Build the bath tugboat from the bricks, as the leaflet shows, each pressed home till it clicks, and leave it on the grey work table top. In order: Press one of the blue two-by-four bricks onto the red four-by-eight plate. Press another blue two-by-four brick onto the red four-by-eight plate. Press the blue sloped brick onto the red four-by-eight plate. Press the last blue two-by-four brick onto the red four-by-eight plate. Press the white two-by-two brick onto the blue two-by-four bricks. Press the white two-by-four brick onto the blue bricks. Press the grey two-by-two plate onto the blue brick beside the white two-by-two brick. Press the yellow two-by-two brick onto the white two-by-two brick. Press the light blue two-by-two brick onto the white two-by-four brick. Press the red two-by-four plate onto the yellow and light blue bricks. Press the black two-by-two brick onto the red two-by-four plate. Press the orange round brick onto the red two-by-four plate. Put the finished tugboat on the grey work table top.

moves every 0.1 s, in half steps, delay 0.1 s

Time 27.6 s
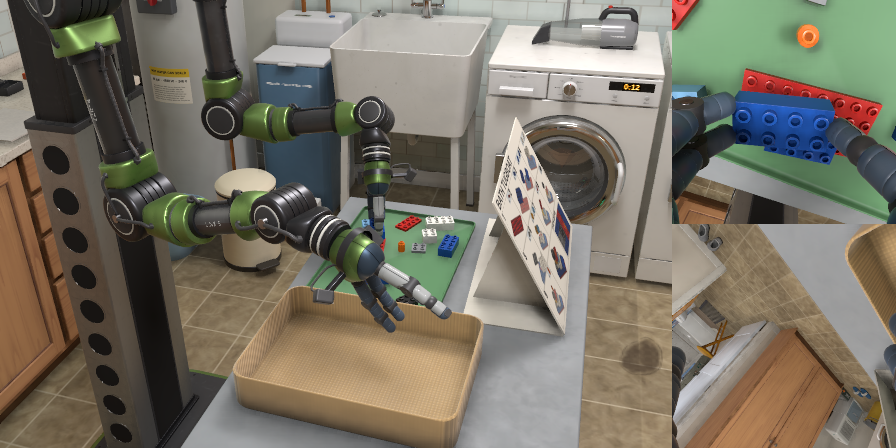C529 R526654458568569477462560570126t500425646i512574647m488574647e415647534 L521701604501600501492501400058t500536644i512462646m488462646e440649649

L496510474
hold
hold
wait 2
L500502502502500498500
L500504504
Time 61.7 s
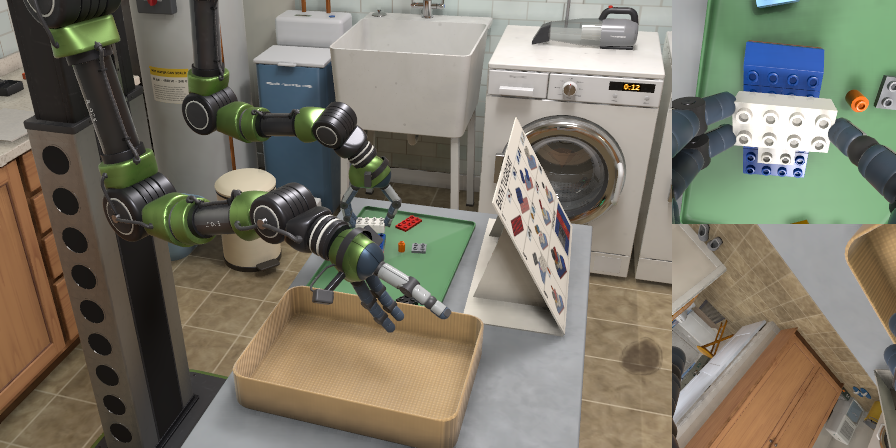C529 R526654458568569477462560570126t500425646i512574647m488574647e415647534 L517698607501600501599500485058t500537644i512462646m488462646e427648656

hold
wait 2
L498502500500502502500
L498506498
L498514498
L498522498
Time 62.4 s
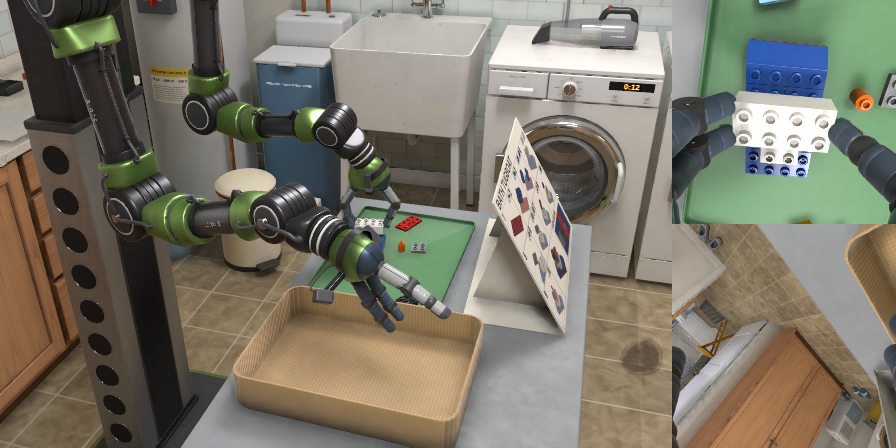C529 R526654458568569477462560570126t500425646i512574647m488574647e415647534 L517699606499600500599501484058t500537644i512462646m488462646e427648656

L498524498
L498522498
L498518498
L498516500
L498516500
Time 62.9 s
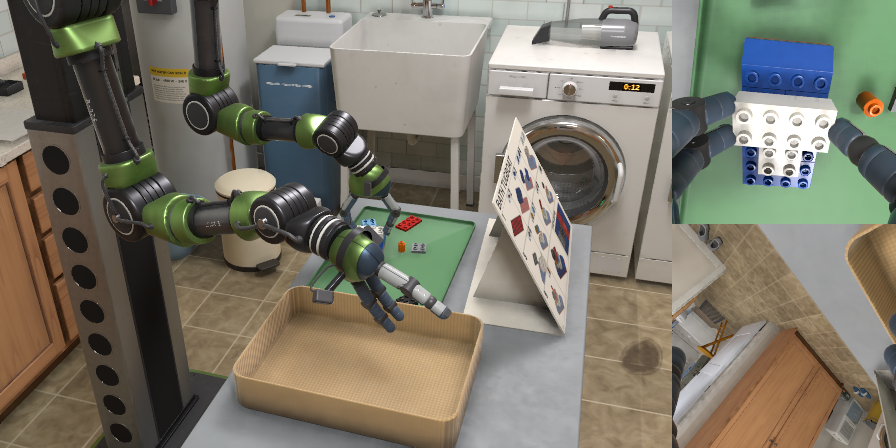C529 R526654458568569477462560570126t500425646i512574647m488574647e415647534 L517703606499600501599501484058t500537644i512462646m488462646e428648656

L498518502
L498524502
L498532502
L498532502
L498528502
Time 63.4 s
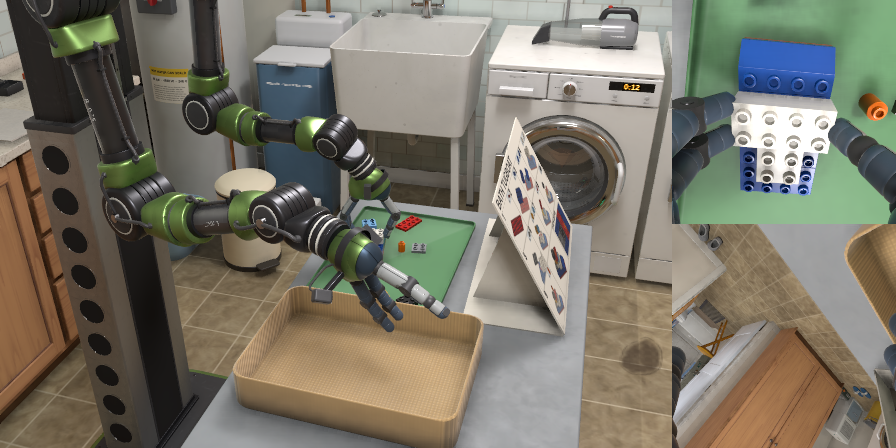C529 R526653458568569477462560570126t500425646i512574647m488574647e415647534 L517705606500600500599500484057t500536644i512462646m488462646e428648656

hold
hold
L496512502
L496500502
L496500502
L498500502
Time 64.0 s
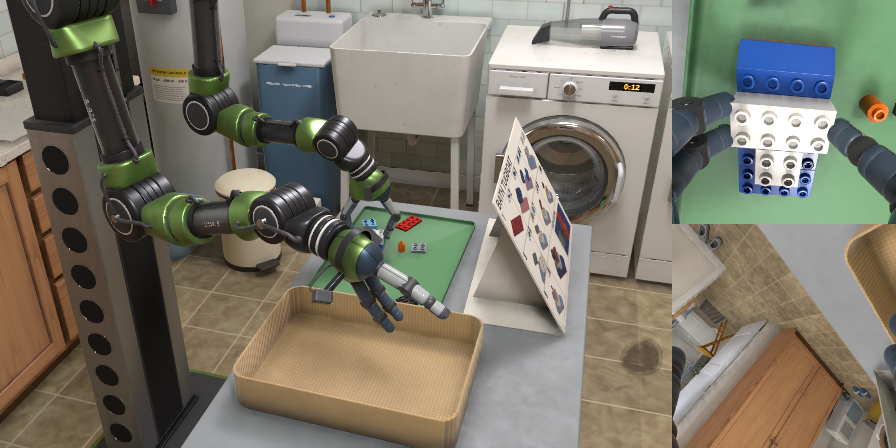C529 R526654458568569477462560570126t500425646i512574647m488574647e415647534 L517705606499600500599501484058t500536644i512462646m488462646e428648656

hold
hold
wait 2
Lt500482496i500520497m500520497
Lt500490502i500507502m500507502
Lt500511506i500486504m500486504
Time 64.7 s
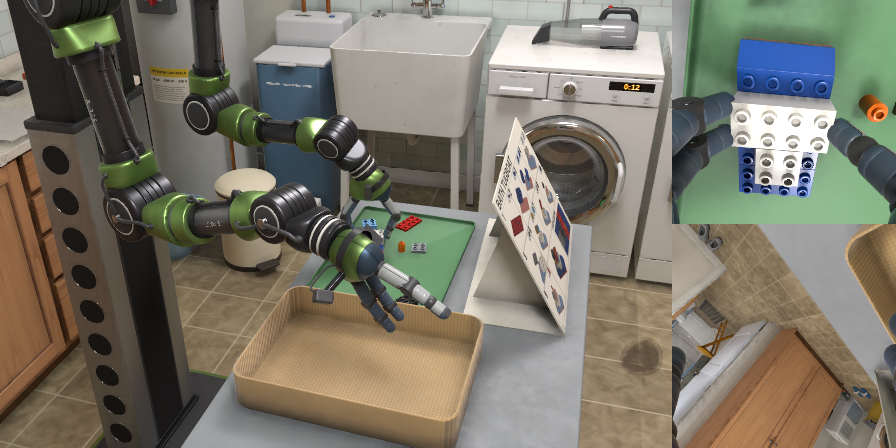C529 R526653458568569477462560570126t500425646i512574647m488574647e415647534 L517705606499600500599501484059t500537644i512461647m488461647e428648656

Lt500530504i500474502m500474502
Lt500535500i500470499m500470499
Lt500526497i500479497m500479497
Lt500514496i500487497m500487497
Lm500493498
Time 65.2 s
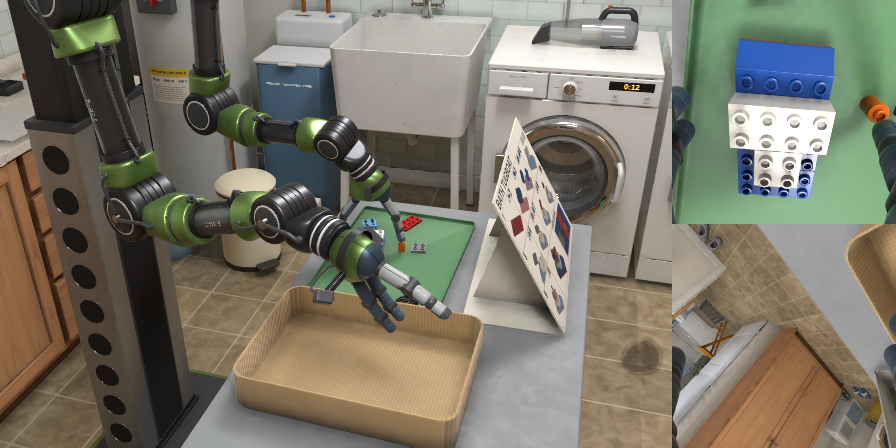C529 R526653458568569477462560570126t500425646i512574647m488574647e415647534 L517705606499600501599501484125t500572647i512430648m488430648e428648656

hold
L500490502500496500500t500493499i500507499m500508499
L504476500500488500500t500489500i500511500m500511500
L518466500500468500500t500489499i500511499m500511499
L536470499500440500500t500489499i500510499m500511499
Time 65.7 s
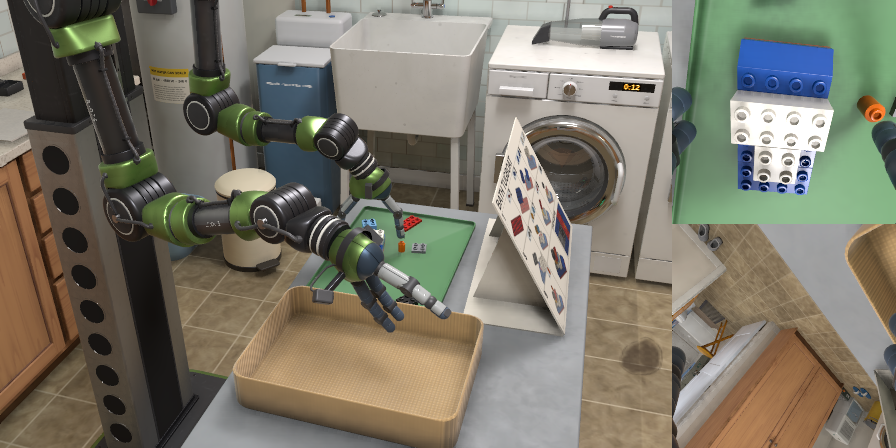C529 R526653458568569477462560570126t500425646i512574647m488574647e415647534 L518703606499600500599501489110t500564646i512437647m488437647e429648655

L552480499500414500500t500489500i500511500m500511500
L564490498500396498500t500488500i500512500m500512500
L570498498502386498500t500487500i500512500m500513500
L572502499502382498500t500488497i500512497m500512496
L572504499502380498500t500488491i500512491m500512490
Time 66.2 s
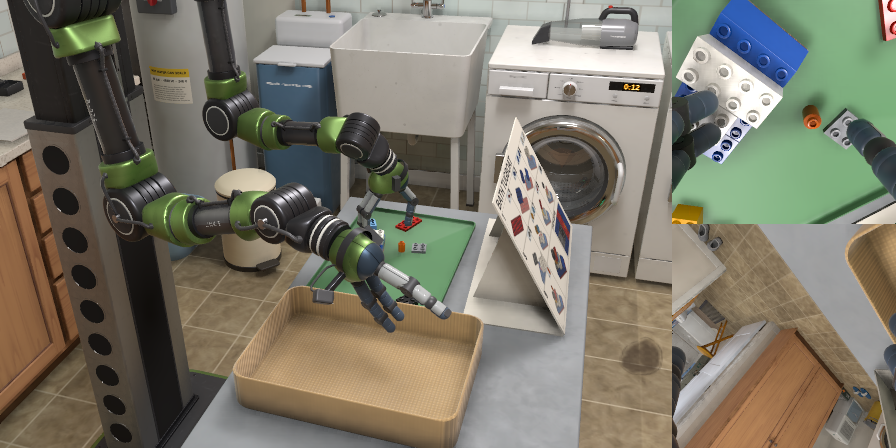C529 R526654458568569477462560570126t500425646i512574647m488574647e415647534 L530701605499600500584501554075t500546645i512454646m488455646e444648645

L572506499502380498500t500487485i500513486m500513485
L568510500502388498500t500488487i500511487m500511488
L560516500500402498500t500498500i500501500m500501500
L544514502500426498500t500492497i500505498m500505498
L524510502500456500500t500501500i500499500m500499500
